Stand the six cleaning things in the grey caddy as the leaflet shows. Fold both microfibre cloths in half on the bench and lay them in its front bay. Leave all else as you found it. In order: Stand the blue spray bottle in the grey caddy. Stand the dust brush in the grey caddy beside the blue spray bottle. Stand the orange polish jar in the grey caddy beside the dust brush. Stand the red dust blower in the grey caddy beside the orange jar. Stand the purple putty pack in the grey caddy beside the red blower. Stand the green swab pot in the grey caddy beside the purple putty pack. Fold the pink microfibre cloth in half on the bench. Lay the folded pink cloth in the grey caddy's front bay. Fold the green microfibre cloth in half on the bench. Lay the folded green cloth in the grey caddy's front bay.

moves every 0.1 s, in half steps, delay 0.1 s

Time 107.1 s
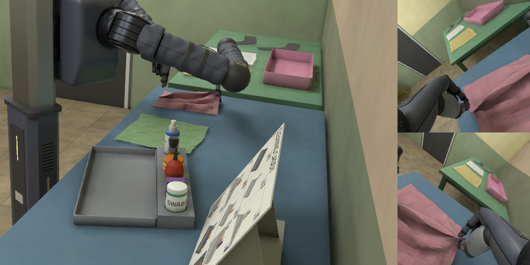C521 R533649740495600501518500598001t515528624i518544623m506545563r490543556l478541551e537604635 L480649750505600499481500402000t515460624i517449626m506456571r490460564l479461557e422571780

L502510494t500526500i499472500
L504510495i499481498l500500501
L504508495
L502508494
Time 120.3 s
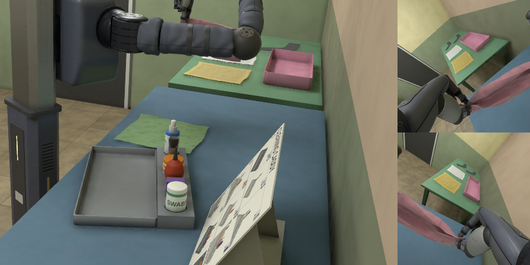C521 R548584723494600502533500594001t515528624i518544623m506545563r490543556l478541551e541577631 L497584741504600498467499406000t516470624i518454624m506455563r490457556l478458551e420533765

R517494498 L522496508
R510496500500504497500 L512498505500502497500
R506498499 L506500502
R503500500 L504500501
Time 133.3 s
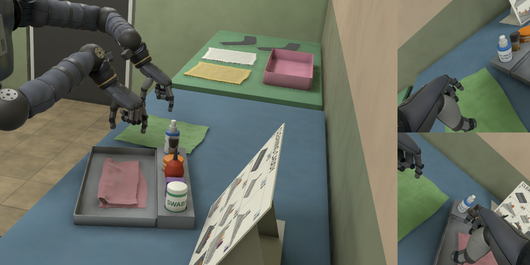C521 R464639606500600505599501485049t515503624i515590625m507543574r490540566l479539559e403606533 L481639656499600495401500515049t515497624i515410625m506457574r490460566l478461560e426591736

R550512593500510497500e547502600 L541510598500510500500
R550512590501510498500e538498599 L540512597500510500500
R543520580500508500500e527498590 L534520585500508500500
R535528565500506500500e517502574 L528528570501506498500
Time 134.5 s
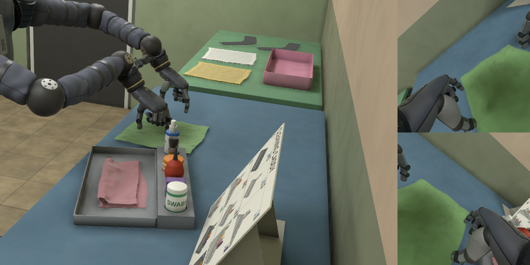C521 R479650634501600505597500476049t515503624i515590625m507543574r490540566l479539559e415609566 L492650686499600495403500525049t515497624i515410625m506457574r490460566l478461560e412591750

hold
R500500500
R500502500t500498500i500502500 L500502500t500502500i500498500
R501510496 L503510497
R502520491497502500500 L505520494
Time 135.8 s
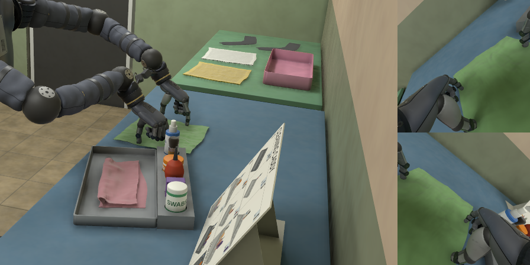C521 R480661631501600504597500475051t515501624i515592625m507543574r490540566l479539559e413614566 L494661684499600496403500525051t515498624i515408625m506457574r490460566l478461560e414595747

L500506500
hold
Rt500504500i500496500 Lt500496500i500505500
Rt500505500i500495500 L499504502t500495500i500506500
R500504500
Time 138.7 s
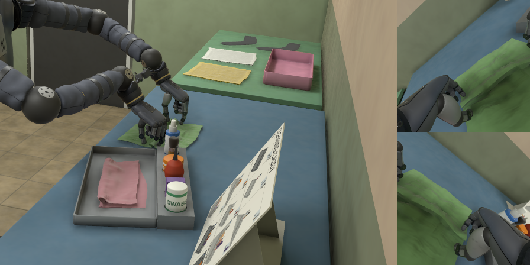C521 R480661631501600504597500475018t515521624i516564624m507544569r490540562l479539556e413614566 L494661684500600496403501525018t515477624i514430626m506457574r490460566l478461560e414595747

Rt500508499m500500497r500501497l500500498 Lt500495500
Rt500506500i500496500m500500497r500501497l500501498 Lt500495500i501508500
Rt500505500i500496500m500500497l500501498 Lt500495500i501507500
Rt500505499i500495499m500501498r500501498 Lt500495500i501503499
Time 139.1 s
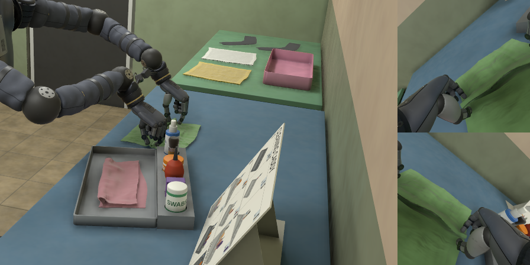C521 R480661631501600504597500475007t515529623i516559623m507544565r490541558l479540553e413614566 L494661684500600496403501525011t515472625i515436626m507457574r490460566l478461560e414595747

Rt501506499i501495499l500501499 Lt499495500i500502499
Rt501506499i501496499r500501499l500501499 Lt500495500
Rr499501499 Lt500494499
Rt500504500i500497500 Lt500493499
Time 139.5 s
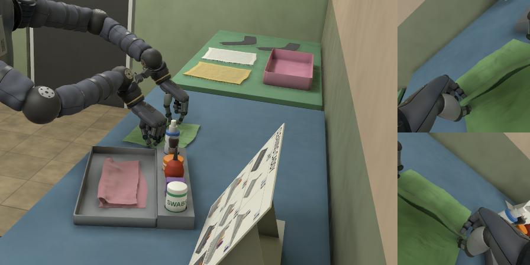C521 R480661631501600504597500475000t516534622i517554622m507544563r490542557l478541551e413614566 L494661684499600496403500525005t515467625i515437626m506457574r490460566l478461560e414595747

Ri500497500r500501499 Lt500494499
Rt500504499
Rt501505499i501496499 Lt500496500
Ri501495499
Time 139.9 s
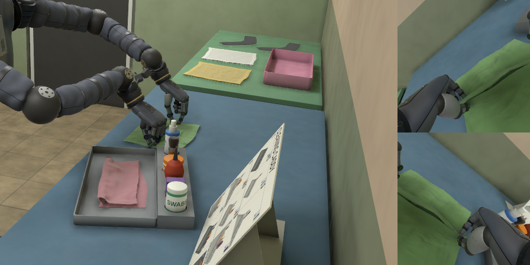C521 R480661631501600504597500475000t515536622i517553623m507544563r490543556l478542551e413614566 L494661684499600496403500525000t515461624i515437626m506457574r490460566l478461560e414595747

Lt500496500
Lt500494500
Rt501506498i501494498
L502502501t500494499
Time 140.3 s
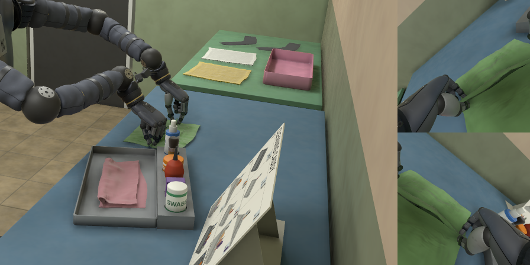C521 R480661631501600504597500475000t515536623i517552623m507544563r490543556l478542551e413614566 L494660684499600496403500525000t515459625i515437626m506457574r490460566l478461560e414595747

R502492501 L502494501t500495497i501507498e502488501
R503480500 L504480501t500490497i502513497m500500498r500499498l501499498
R510464498t500507498 L510462498t501488496i503516496m500500497r500500497
R514454496e513472500 L514454496m500500497r500500497l501499497
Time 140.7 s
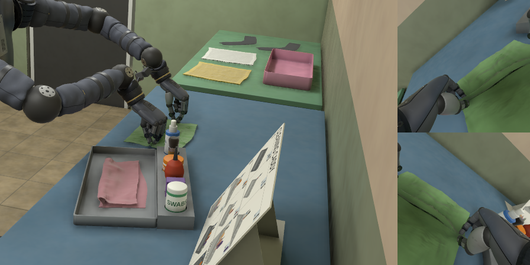C521 R480659631501600504597500475000t516536623i518551623m507544563r490543556l478542551e413613566 L494659684499600496403500525000t515455624i516440625m507457574r490460566l478461559e414594748

R512458495499500502500e513470500 L515458497m500500497r500500497
R511470496i500494498 L513472497t501486495i502515495m500500497r500500497l500500498
R510482498 L508482499t500486495m500500497r500500497l500500498
R504488498498500499500 L506488499m500500497r500500497l500500498
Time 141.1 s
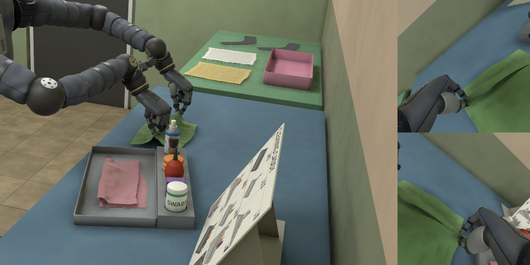C521 R483651630500600503597501475000t516536623i517552624m507544563r490543556l478542551e415608566 L497651684499600496403500525000t516455625i517441626m507457569r490460562l479460556e416591747

R501492498t501508498 L503494500503500500500m500500497r500500497l500499498
L501496498m500500497l500499498
Lm500500497r500499498l500499498
Ri501493498 Lm500499498l500499498
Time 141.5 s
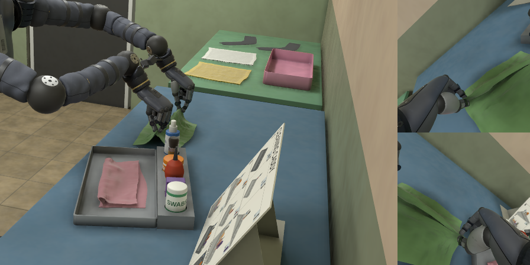C521 R484649630501600503597500475000t515536623i517552624m507544563r490543556l478542551e416607566 L498649683499600497403500525000t516455625i516441626m507456566r490460559l479459553e416591746

Lm500499498r499499498
Rt501508498 Lr499499499
Rt501509497i501492497 Lm500499499l500500499
Lr500498499
Rt501510497 L498508499
L498516499
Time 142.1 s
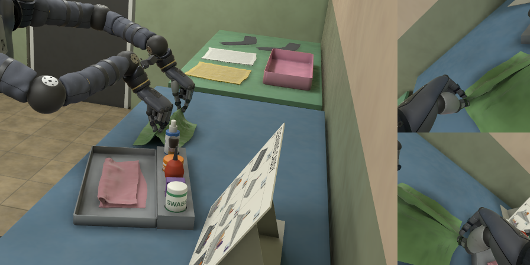C521 R484649630501600503597500475000t515536624i517551624m507544563r490543556l478542551e416607566 L498649683499600497403500525000t516455625i516441626m507455563r490458556l478458551e417591746

L497524497
L495528496
L495526496
L498518499
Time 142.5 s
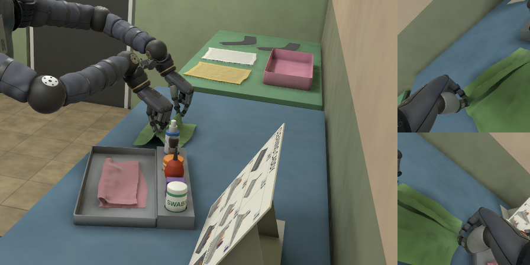C521 R484649630501600503597500475000t515536624i517551624m507544563r490543556l478542551e416607566 L497653683499600497403500525000t516455625i516441626m507455563r490457556l478458551e417592746

L498510499t499499499i500504498m500500502r500501502l500501501
Lt499523502i499484501m500501506r500501503l501502505
Lt500536500i499471499m500503508r500502508l500501506
Lt500534499i499470499m500501508r500501505l501501507
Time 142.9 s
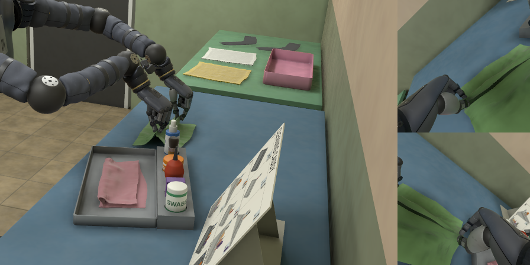C521 R484649630501600503597500475000t515536624i517551624m507544563r490543556l478542551e416607566 L497656683499600497403500525000t515459625i516439626m507455565r490458557l478459552e417594745

Lt500524498m499500506
Li500494499r500500502l501501503
Li500499500m500500502
Lr500500502
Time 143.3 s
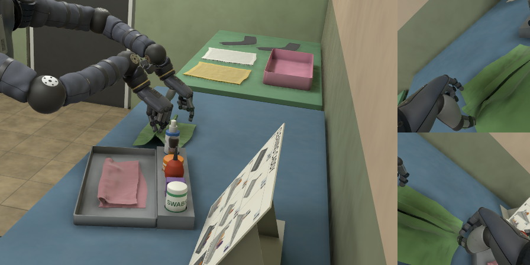C521 R484649630501600503597500475000t515536624i517551624m507544563r490543556l478542551e416607566 L497656683499600497403500525047t515495625i515410625m506456574r490459563l479461559e417594745

Lr500500502
hold
Lr500501501
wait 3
L500490500
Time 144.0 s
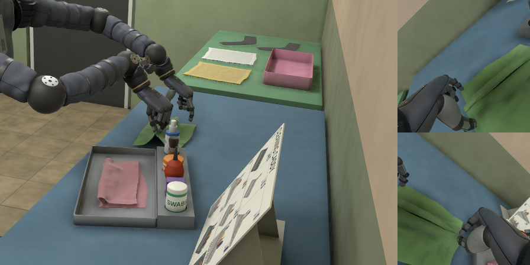C521 R484649630501600503597500475000t515536624i517551624m507544563r490543556l478542551e416607566 L497656683499600497403500525049t515497625i515410625m506457575r490460566l479461560e417593746

L500478500
L500468500
L500466500
L507466498498500499500
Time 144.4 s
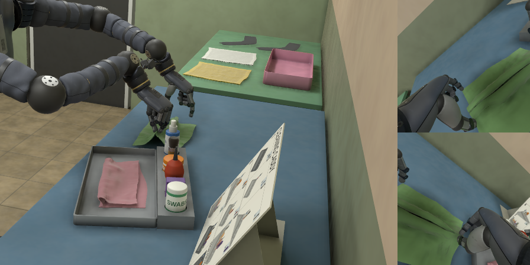C521 R484649630501600503597500475000t515536624i517551624m507544563r490543556l478542551e416607566 L497651683499600497403500525049t515497625i515410625m506457575r490460566l479461560e416592746

L517470496498500496500
L529480493498500493500
L540490489498500493500
L546496488498500490500e521498478
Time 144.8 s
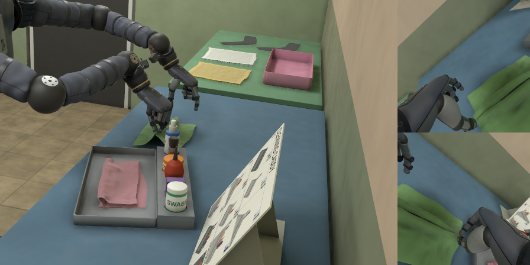C521 R484649630501600503597500475000t515536624i517551624m507544563r490543556l478542551e416607566 L502646682503600496403503525049t515497625i515410625m506457575r490460566l479461560e418591745

L549498488498500490500
L547498490498500490500
L544500490496500489500
L538500492498500490500
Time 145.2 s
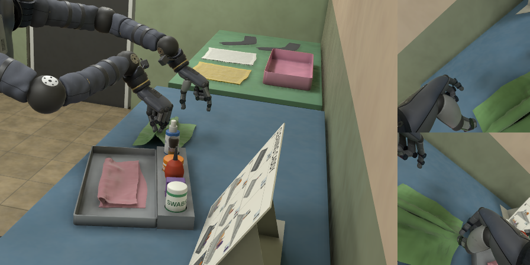C521 R484649630501600503597500475000t515536624i517551624m507544563r490543556l478542551e416607566 L513645679509599494404510525049t515497625i515410625m506457575r490460566l479461560e422591740

L528500494501500493500
L519498495499500494500
L510500498
L504500498
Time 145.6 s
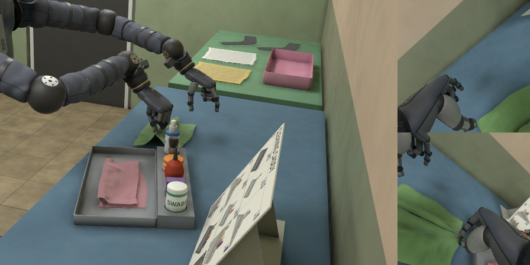C521 R484649630501600503597500475000t515536624i517551624m507544563r490543556l478542551e416607566 L518645678514599493404515525049t515497625i515410625m506457575r490460566l479461560e425593736

L504500498
hold
hold
hold
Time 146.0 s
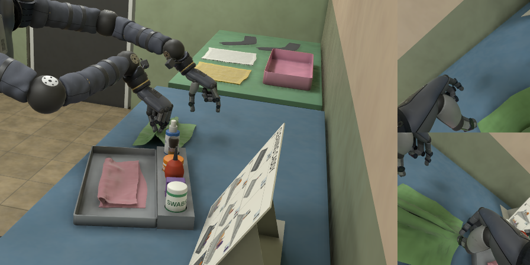C521 R484649630501600503597500475000t515536624i517551624m507544563r490543556l478542551e416607566 L519646678514599493404515525049t515497625i515410625m506457575r490460566l479461560e425593736

L487500503t500497500i500505500
L472504506502500504500t500490500i500513500
L455508507502500507500t500490500i500513500
L444512508502500510500t500490500i500505500
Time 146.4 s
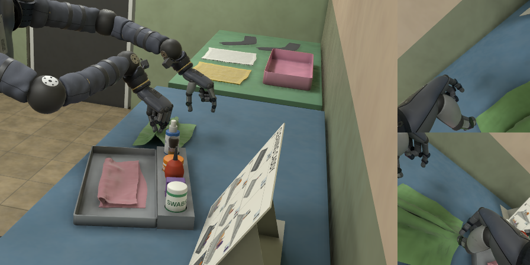C521 R484649630501600503597500475000t515536624i517551624m507544563r490543556l478542551e416607566 L515646678512599494404513525039t515491625i515418625m506457575r490460566l479461560e424593737

L440512510502500510500t500501500i500501500
L439512512503500513500t500497500i500506500m500500499r500500499l500500499
L440512510503500513500t500500499i500502500m499500500r499500500l500500499e478488526
L441512509502500510500t500497500i500501500r500500501l500499500
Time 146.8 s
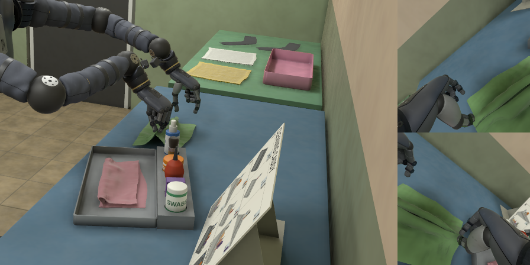C521 R484649630501600503597500475000t515536624i517551624m507544563r490543556l478542551e416607566 L502649681505600496403506525031t515487625i515425625m506457574r490460566l479461559e418593744

L452510508502500507500t500498500i500501500r500500501l500500501
L465508505502500507500t500494499i500506499m500500499r500500499l500500499
L482504503t500498500i500501500m501500500r500500499l501500500
Li500498500
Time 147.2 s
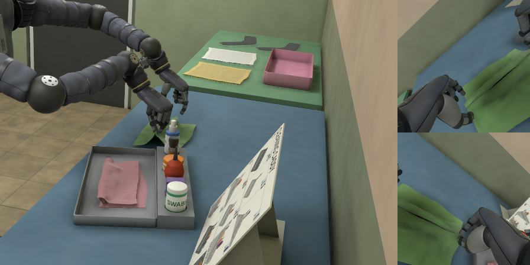C521 R484649630501600503597500475000t515536624i517551624m507544563r490543556l478542551e416607566 L492651682500600497403500525025t515482624i515427625m506457574r490460566l478461559e414591748

Lr500500501l500500501
hold
L500500500t500502500i500497500
L500514500
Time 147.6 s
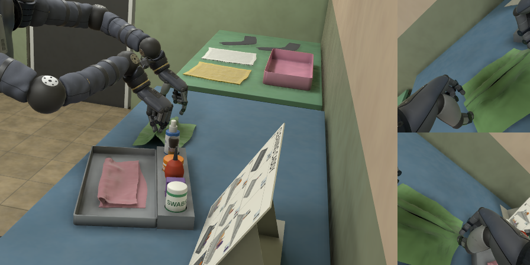C521 R484649630501600503597500475000t515536624i517551624m507544563r490543556l478542551e416607566 L492651682499600497403500525028t515483625i515424625m507457574r490460566l478461560e414591748

L500530500t500501500
L500540500
L498542499
L500532497
